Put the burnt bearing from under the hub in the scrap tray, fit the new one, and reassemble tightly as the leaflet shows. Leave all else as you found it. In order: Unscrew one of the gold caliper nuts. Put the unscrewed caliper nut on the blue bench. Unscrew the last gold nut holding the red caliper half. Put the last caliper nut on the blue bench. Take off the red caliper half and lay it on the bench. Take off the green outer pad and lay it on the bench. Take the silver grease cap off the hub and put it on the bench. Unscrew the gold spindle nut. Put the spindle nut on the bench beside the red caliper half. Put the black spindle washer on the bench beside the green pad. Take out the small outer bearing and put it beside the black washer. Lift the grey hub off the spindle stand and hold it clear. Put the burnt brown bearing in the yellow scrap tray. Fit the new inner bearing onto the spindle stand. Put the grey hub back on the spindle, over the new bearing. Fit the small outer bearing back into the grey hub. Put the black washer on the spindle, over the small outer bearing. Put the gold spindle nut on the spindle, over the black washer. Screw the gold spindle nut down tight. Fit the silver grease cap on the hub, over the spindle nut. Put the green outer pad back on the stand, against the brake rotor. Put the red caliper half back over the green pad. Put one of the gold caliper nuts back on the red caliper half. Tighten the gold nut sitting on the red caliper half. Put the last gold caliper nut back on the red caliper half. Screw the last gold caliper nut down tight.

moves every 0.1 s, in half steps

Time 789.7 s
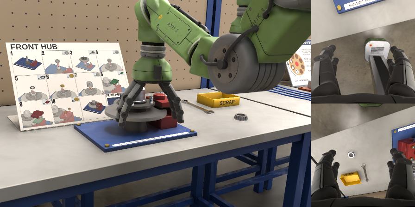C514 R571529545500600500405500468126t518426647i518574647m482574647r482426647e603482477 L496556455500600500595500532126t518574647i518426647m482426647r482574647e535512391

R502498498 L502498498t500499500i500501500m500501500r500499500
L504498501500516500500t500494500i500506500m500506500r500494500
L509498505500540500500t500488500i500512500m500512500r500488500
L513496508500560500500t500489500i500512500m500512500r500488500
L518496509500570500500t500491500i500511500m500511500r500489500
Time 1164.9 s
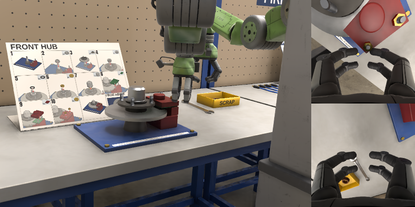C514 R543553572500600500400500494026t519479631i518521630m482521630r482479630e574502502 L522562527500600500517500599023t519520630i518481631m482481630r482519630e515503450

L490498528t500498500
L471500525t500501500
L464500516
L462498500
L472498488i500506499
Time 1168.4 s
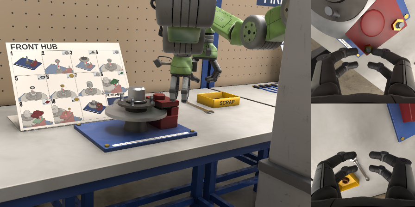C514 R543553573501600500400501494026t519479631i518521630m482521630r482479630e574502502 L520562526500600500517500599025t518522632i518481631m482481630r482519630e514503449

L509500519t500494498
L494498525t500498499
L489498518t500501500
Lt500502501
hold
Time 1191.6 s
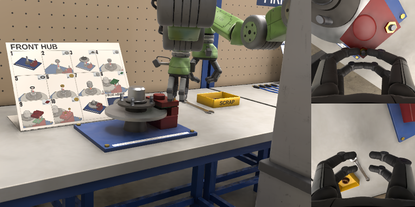C514 R543553572500600500400500494026t519479631i518521630m482521630r482479630e574502502 L518562529499600500524500597012t518514630i518486631m482495629r482505629e513502451

L501502494500512498500i500535468
L501502494500512500500
L501502494500512500500
L501502494500512500500
L501502494500512500500
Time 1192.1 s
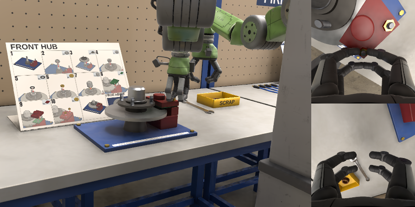C514 R543553572501600500400501494026t519479631i518521630m482521630r482479630e574502502 L518562528500600500531500595013t518514630i518486631m482495629r482505629e513502451

L501502494500512500500
L501502494500512500500
L501502492500514498500
L501502492500520498500
L501504492500524500500
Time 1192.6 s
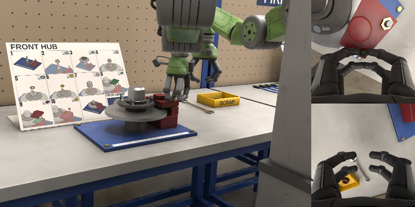C514 R543553572501600500400501494026t519479631i518521630m482521630r482479630e574502502 L517562528500600500540500592013t518514631i518486631m482495629r482505629e513503450

R499498496 L503504491498518500500
Lt501475479i499536467
hold
hold
hold
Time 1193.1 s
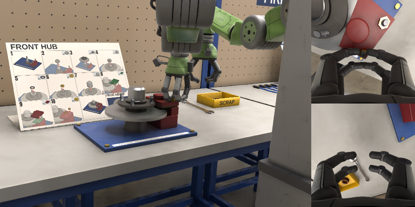C514 R543553572501600500400501494026t519479631i518521630m482521630r482479630e574502502 L517562528500600500546500589013t517514631i518486631m482495629r482505629e513503450

hold
hold
L501498496500500500500
hold
hold
hold
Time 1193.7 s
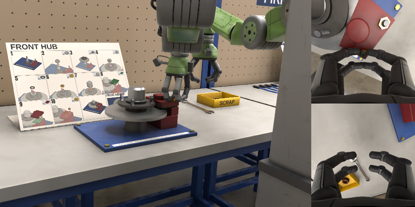C514 R543553572500600500400500494026t519479631i518521630m482521630r482479630e574502502 L517562528499600500545500589013t517514631i518486631m482495629r482505629e513503450

L499498496500500500500
Li499536466
hold
Lm500530470
L499498496500500500500r500470470
Lm500529470r500471470
